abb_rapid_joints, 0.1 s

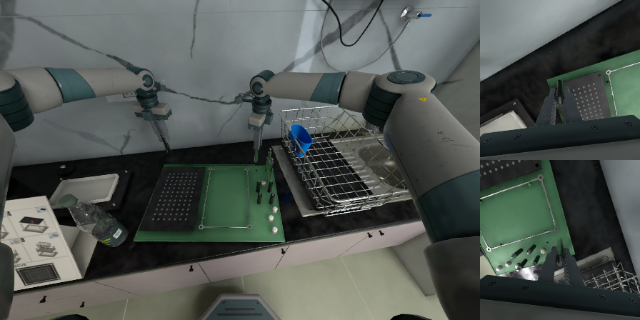R joints 95 18 -103 76 97 -80 -8, 702 -76 1037, 0 0 -100, 90 -43 0, 17. L joints 101 36 -116 69 106 -75 19, 738 336 1040, 0 0 -100, -18 -98 0, 17. Torso joints 804. Base. Head 0 46. Camera 138 1 1530, 69 0 -72, 0 -100 0
T_ROB_R: MoveAbsJ [95.3,17.5,-102.7,75.8,97.4,-80.4,-7.6], vmax, fine, tool0;
T_ROB_R: g_MoveTo 16.6;
T_ROB_L: MoveAbsJ [101.5,36.0,-116.2,69.1,106.1,-75.3,18.9], vmax, fine, tool0;
T_ROB_L: g_MoveTo 16.6;
Set_torso [803.8];
Set_base [0.0,0.0,0.0];
Set_head [-0.1,45.9];

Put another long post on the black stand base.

T_ROB_R: MoveAbsJ [95.6,14.9,-101.6,76.0,97.5,-81.4,-16.1], vmax, fine, tool0;
T_ROB_R: g_MoveTo 0.4;
T_ROB_L: g_MoveTo 0.2;
Set_base [0.0,0.1,0.0];
Set_head [-0.2,45.9];
